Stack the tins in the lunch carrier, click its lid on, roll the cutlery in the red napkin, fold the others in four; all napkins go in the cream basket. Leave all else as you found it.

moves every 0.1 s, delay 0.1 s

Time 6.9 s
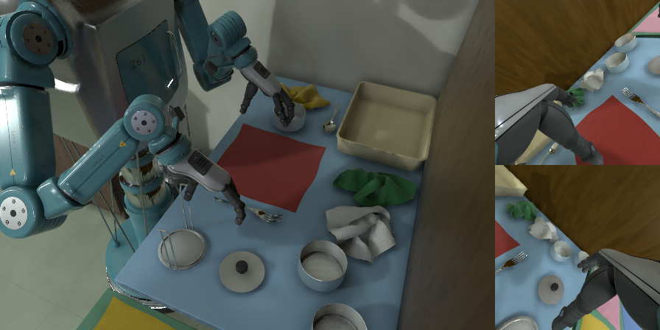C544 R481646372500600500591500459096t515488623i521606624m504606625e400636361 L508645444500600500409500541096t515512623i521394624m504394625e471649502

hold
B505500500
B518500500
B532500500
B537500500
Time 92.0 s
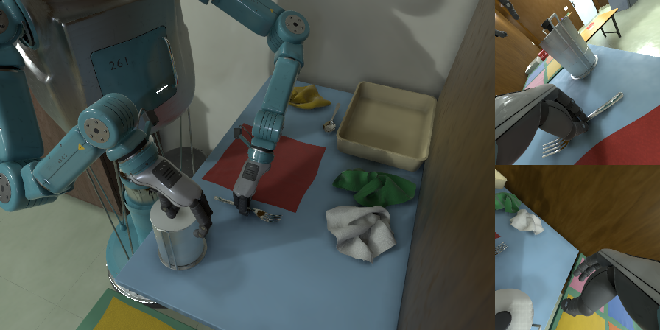C544 R470638357500600500587500451049t515515624i521579625m504579625e392634375 L496692410500600500540500591002t515463624i522447626m505446626e524615494

L501492500
L502488501500498500500
L503485502500497500500
L504483503499496500500
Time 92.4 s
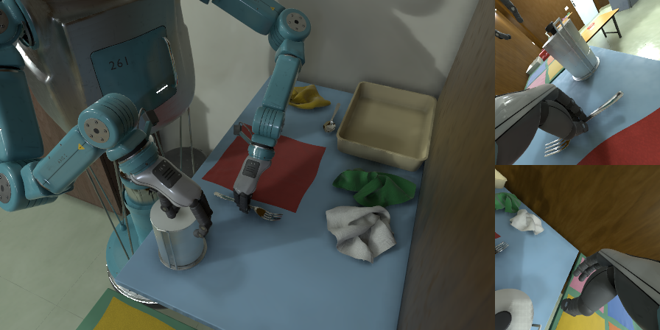C544 R470638357500600500587500451049t515515624i521579625m504579625e392634375 L496689410500600500539500592002t515463624i522447626m505446626e526614496

L504482504499496500500
L503486503500496500500
L502491502
hold
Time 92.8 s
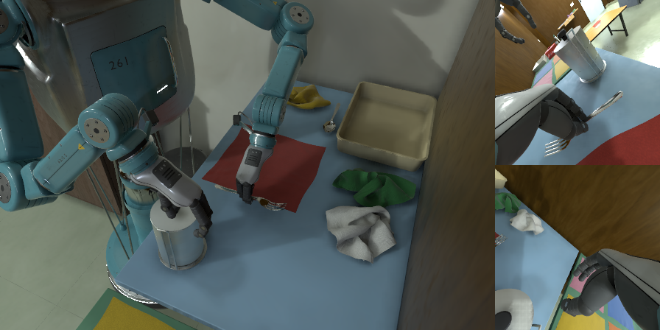C544 R470638357500600500587500451049t515515624i521579625m504579625e392634375 L498682411500600500533500594002t515463624i522447626m505446626e527612499

hold
hold
L501500501500498500500
L503499503500496499500
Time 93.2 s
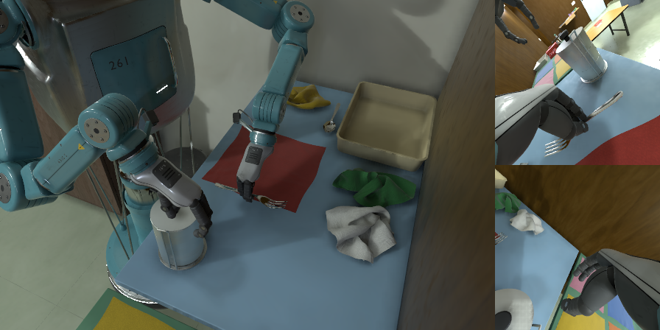C544 R470638357500600500587500451049t515515624i521579625m504579625e392634375 L498682412500600500533500594002t515463624i522447626m505446626e528611499

L505499506500492499500
L506499509500489500500t503481493i498513495m500507496
L508500512500487500500
L510499513500485500500
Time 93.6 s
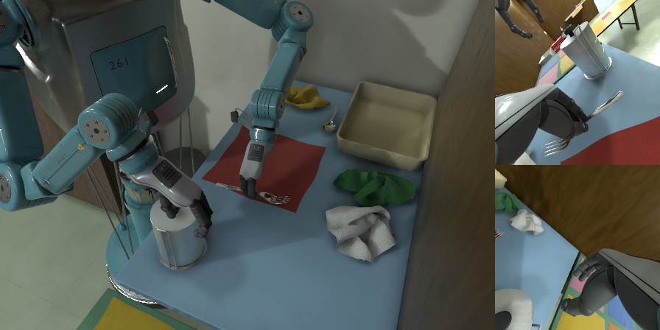C544 R470638357500600500587500451049t515515624i521579625m504579625e392634375 L500681414500600500523500597002t515463624i522447626m505446626e527613503

L510499513500484500500
L510499514500484500500
L509499514500484500500
L509499513500484500500
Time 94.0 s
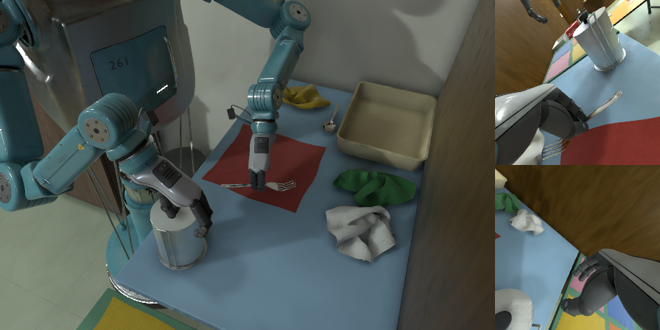C544 R470638357500600500587500451049t515515624i521579625m504579625e392634375 L504681420500600500500500600002t516463624i521447626m505447625e527615511

L510499513500484500500
L510499513500484500500
L510499514500484500500e498501511
L509499514500485500500
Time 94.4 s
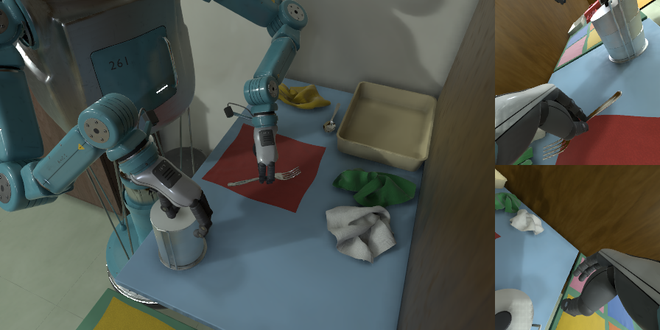C544 R470638357500600500587500451049t515515624i521579625m504579625e392634375 L509680426500600500473500596002t516463624i521447626m505447625e525617519

L510499513500485500500
L509499513500484500500
L510499513501484500500
L510499514501484500500
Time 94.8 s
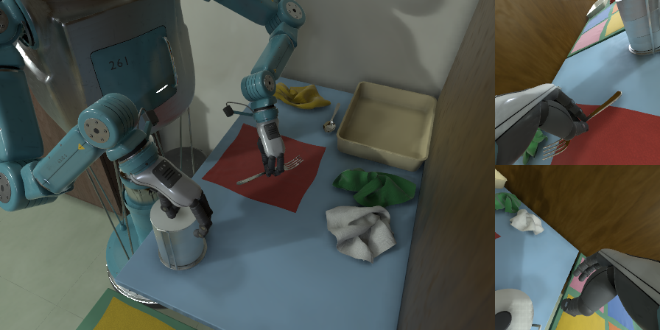C544 R470638357500600500587500451049t515515624i521579625m504579625e392634375 L513680432500600500451500587002t516463624i521447626m505447625e524618523

L510499514500484499500
L509500513500484499500
L509503513500484500500
L510505513500484500500
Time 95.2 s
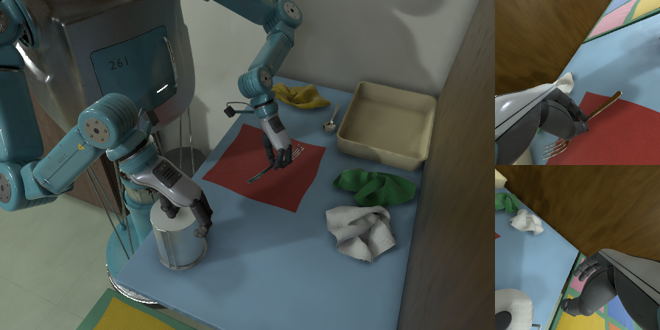C544 R470638357500600500587500451049t515515624i521579625m504579625e392634375 L517680438500600500432500573002t516463624i521447626m505447625e522620526

L510508514501484500500
L510510513501485500500e498503502
L509511513500485500500e498503501
L509511512500485499500
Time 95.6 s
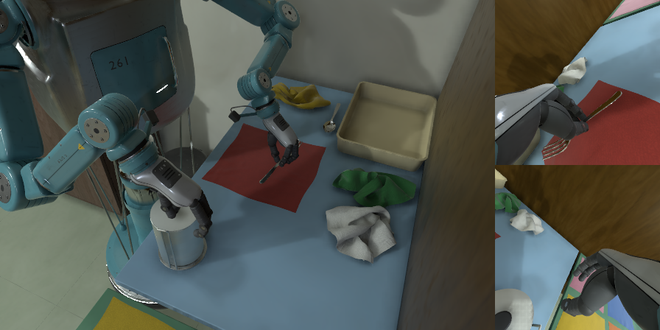C544 R470638357500600500587500451049t515515624i521579625m504579625e392634375 L521683443500600501418500558002t516463624i521447626m505447625e521621527

L507511510500488500500
L505511507500492500500
L503510504500495500500
L501510501
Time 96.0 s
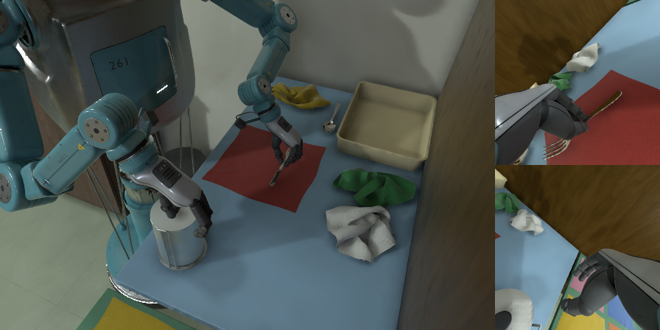C544 R470638357500600500587500451049t515515624i521579625m504579625e392634375 L524688447500600500409500542002t516463624i521447626m505447625e520623528

L501508500
L500507500
L500505500
L500503500
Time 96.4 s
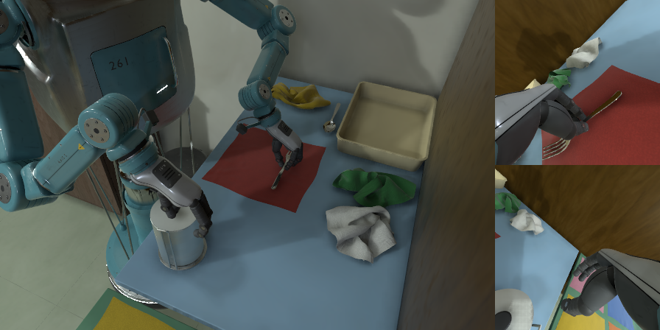C544 R470638357500600500587500451049t515515624i521579625m504579625e392634375 L525691448500600500409500541002t516463624i521447626m505447625e518625527

hold
hold
hold
Lt501490497i499507497m500503498
Lt500501500i500501500m500501500
